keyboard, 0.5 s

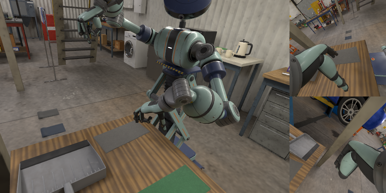R -221 134 723, 0 100 0, -83 0 -56, 0, tips 21 44 80, 17 48 124, 6 44 74, -10 40 66. L 60 402 537, 6 99 11, 89 -1 -46, 96, tips 15 12 123, 24 -105 124, 6 -106 125, -10 -40 66. Camera 1379, 4 46 89, 100 -9 0

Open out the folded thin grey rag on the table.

L> a81 f35 w60 k4 e21 j4
